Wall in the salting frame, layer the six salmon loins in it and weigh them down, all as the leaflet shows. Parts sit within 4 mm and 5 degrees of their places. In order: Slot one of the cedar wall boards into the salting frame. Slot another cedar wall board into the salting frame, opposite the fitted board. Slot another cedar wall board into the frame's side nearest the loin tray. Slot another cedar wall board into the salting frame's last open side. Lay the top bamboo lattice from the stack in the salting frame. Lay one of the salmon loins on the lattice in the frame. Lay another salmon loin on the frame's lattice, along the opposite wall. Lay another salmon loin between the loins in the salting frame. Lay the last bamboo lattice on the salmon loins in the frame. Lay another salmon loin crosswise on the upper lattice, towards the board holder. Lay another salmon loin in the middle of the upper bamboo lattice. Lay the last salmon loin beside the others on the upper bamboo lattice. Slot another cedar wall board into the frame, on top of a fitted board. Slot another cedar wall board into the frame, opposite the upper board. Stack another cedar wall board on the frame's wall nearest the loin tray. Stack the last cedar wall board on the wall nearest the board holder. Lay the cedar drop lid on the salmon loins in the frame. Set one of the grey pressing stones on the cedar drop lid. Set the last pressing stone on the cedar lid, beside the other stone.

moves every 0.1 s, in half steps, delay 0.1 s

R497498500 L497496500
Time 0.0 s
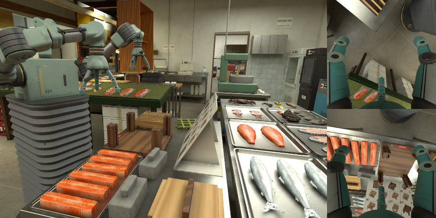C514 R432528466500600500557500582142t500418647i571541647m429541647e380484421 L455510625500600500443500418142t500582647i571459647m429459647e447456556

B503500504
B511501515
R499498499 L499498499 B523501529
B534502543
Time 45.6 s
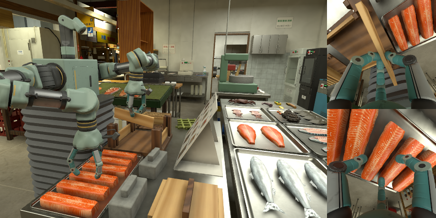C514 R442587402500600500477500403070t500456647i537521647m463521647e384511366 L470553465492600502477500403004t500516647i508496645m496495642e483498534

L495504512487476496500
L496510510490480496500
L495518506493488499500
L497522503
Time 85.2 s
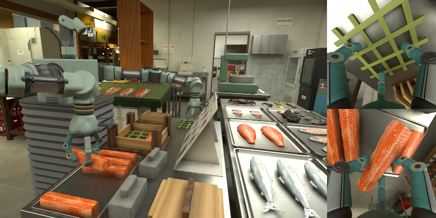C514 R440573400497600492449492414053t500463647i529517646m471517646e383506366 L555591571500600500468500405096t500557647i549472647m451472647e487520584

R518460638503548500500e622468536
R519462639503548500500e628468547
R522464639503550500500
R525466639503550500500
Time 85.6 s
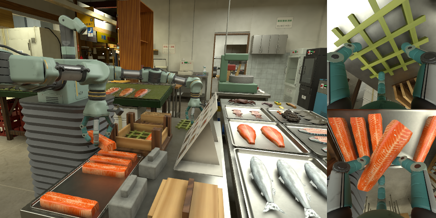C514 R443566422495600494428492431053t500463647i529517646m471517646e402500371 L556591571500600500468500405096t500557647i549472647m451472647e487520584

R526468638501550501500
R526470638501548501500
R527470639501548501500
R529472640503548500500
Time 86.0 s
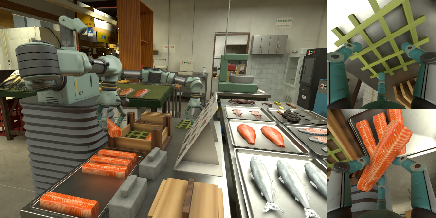C514 R448561445493600496412492454053t500463647i529517646m471517646e424497383 L556591571500600500468500405096t500557647i549472647m451472647e487520584

R529474637501550501500
R530478636501550501500
R529482632501550501500
R527488628501548501500
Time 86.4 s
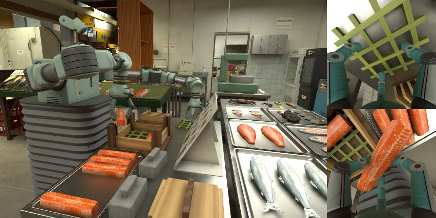C514 R453557468492600499402492480053t500463647i529517646m471517646e443497401 L556592571500600500468500405096t500557647i549472647m451472647e487520584

R525500618500548500500
R523514605500548503500
R518534578500542503500
R511556550501534501500
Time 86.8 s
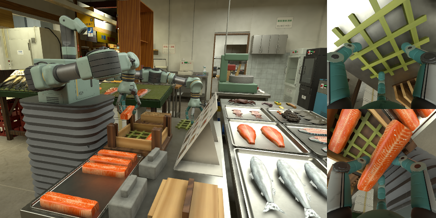C514 R458557489491600501401491508053t500463647i529517646m471517646e455499419 L556592571500600500468500405096t500557647i549472647m451472647e487520584

R504580522500522500500
R499594507
R497590500
R497574500501500499500
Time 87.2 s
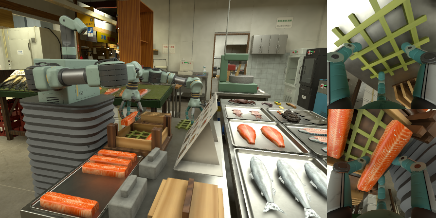C514 R460569495490599502403489523053t500463647i529517646m471517646e458509424 L556592571500600500468500405096t500557647i549472647m451472647e487520584

R497546500
hold
hold
hold
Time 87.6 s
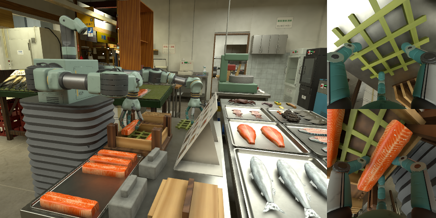C514 R460579496490599502403490523053t500463647i529517646m471517646e458516425 L556592571500600500468500405096t500557647i549472647m451472647e487520584

hold
hold
hold
R497496494
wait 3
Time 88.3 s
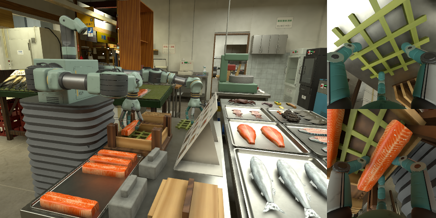C514 R460579495490599503403490523053t500463647i529517646m471517646e458516424 L556592571500600500468500405096t500557647i549472647m451472647e487520584

hold
R497510500
R494522500
R494538500
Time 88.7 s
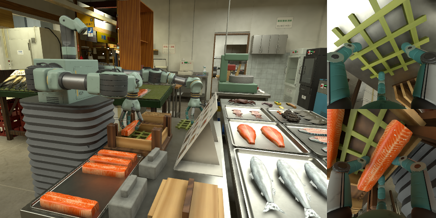C514 R460580495490599503403490523053t500463647i529517646m471517646e458516424 L556592571500600500468500405096t500557647i549472647m451472647e487520584

R496546499
R496542499
R499532499t500508498i499496499m501496499
R499518499t500503500i500499500m500499500
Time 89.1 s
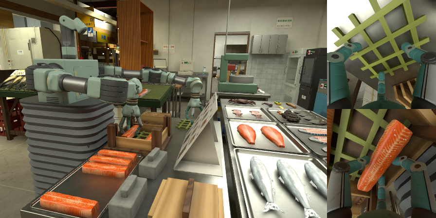C514 R459588495490599503403490523053t500463647i529517646m471517646e458521424 L556592571500600500468500405096t500557647i549472647m451472647e487520584

Rt500499500i501500500m499500500
Rt500498500i502501500m498501500
Rt500497500i503500500m497500500
Ri502500500m498500500
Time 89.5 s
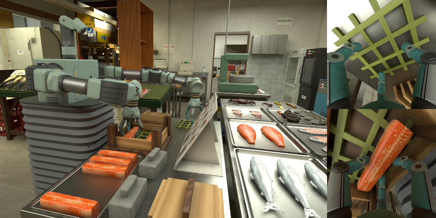C514 R459589495490599503403490523057t500461647i530518646m470519646e458523424 L556591571500600500468500405096t500557647i549472647m451472647e487520584

R499498499t500496500i504501500m496501500
R499494499t500495500
R499490499t500494500i504501500m497501500
Rt500494500i501500500
Rt500499500
